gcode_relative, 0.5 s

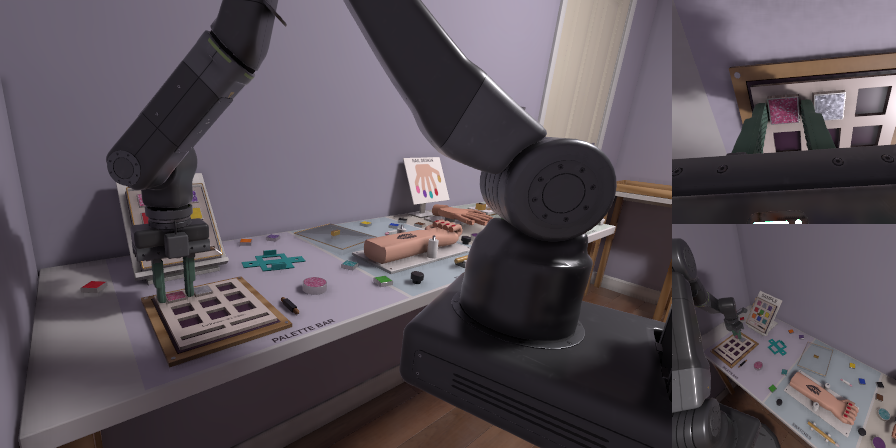R 551 217 26, 0 0 -100, -30 -95 0, 34. Base. Camera 3 514 318, 56 -78 -27, -80 -59 5

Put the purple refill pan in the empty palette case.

G91 G1 X6.7 Y-16.5 Z29.9 A-0.4 B-0.6 C2.9 S37.9
